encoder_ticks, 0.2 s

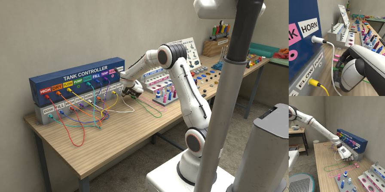R joints 6 35 94 -78 39 133, 798 -175 34, 51 5 -86, 9 -100 0, 0, tips 24 52 155, 26 80 157, 9 62 92, -14 58 82, -31 59 74. Torso joints 474. Base. Camera -294 652 746, 66 -60 -46, -65 -76 6
2112,2450,3118,1160,2489,3565,0,24,52,155,26,80,157,9,62,92,-14,58,82,-31,59,74,474,0,0,2048

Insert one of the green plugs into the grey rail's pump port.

2110,2470,3074,1191,2491,3522,0,25,58,152,27,73,154,9,64,89,-15,60,80,-30,59,73,474,0,0,2048
